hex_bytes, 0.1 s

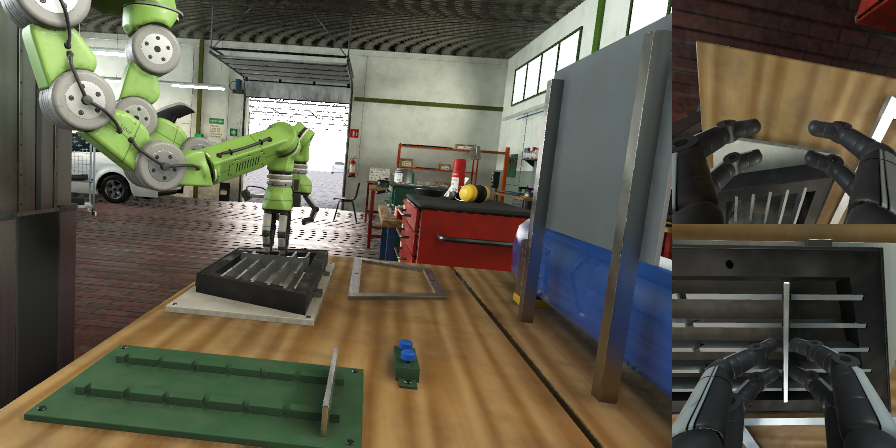R -129 212 1167, 0 100 1, 4 -1 100, 12, tips 19 -14 146, 18 14 146, -18 14 147, -18 -14 147. L -112 187 1444, 0 100 0, 100 0 8, 46, tips 18 31 131, 18 -31 131, -18 -31 131, -18 31 131. Base. Camera 288, 1 12 99, 100 -8 0

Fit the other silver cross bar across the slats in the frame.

7C771D7E77FF801768C92800800800800800800800800800800800800800800800800800800A39800800800800800800800800800800800800800800800
